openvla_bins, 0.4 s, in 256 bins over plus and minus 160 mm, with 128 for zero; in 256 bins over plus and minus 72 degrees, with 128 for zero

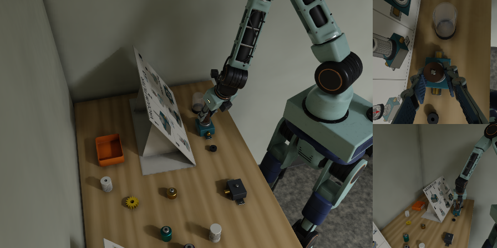R 76 -37 1345, -26 39 88, 82 -39 41, 33. Camera 1001, 1 -71 -70

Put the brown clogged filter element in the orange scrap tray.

126 96 96 128 128 128 0
